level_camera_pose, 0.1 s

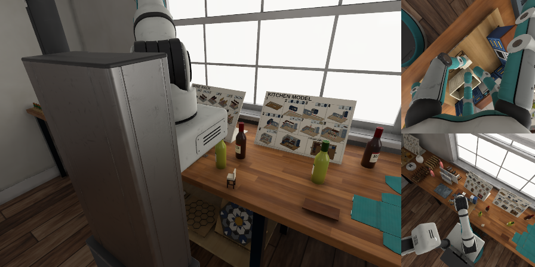R -247 483 999, -24 95 22, 61 -3 79, 24, tips 0 -20 146, 111 -36 131, 11 16 147, -12 16 147, -112 -37 129. Base. Camera 614, -3 45 89, 100 6 0
R438621500476595522561497579024t500500500i500500500m500500500r500500500l500500500 B500500500

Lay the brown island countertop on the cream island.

R438617500476595521561498579025i501500499m501501500
